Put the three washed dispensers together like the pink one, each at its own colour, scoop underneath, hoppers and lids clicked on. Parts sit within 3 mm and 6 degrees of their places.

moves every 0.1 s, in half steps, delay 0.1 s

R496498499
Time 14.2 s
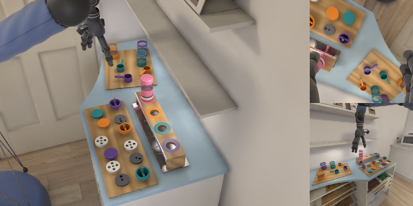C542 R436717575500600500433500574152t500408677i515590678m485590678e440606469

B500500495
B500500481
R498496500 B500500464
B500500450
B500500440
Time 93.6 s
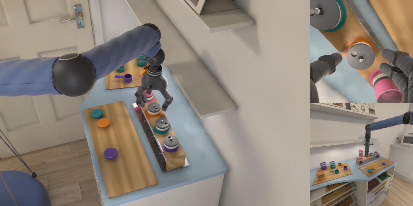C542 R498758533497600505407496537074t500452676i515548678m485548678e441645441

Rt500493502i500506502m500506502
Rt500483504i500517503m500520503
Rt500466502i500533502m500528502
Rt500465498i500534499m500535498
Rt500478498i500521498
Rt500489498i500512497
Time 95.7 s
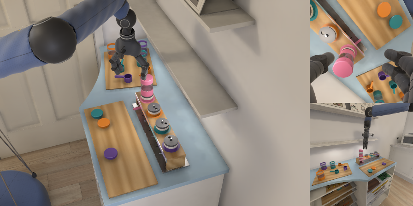C542 R471724551500600506409497541093t500438677i515553678m485553678e432619443

R435518586t500510500
R439522587502502500500t500501500i500496500m500496500
R447526591502502500500t500501500i500499500m500499500
R452526594502504500500t500504500i500497500m500497500e518514577
R458526596502504500500t500511499i500493499m500494499e515512581
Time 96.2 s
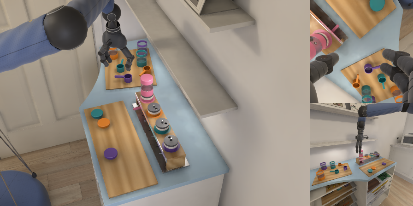C542 R456730574501600507410497543082t500445677i515549678m485549678e437620461

R460526598504504498500t500501500i500499500m500499500e513516585
R464526597t500498500i500503500m500502500e511520585
R468526599502502498500e509522588
R472526601502504498500t500499500m500503500e506524594
R474526602504504498500e502524594
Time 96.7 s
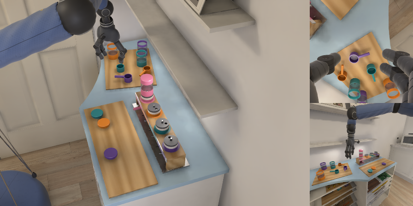C542 R447738601502600508411498546078t500449677i515549678m485549678e439622486

R476524602e498524595
R478526602502502498500e494528597
R482524602502504498500e490528597
R483526604504504498500e486530596
R485524604e482530596
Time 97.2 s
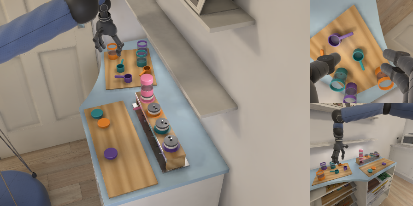C542 R442746628503600509413498549079t500449677i515550678m485550678e437628513

R487526603502502498500e478534598
R489524603502502498500e474534598
R489526605504504496500e470536597
R490524601e466536593
R494520593e463538589
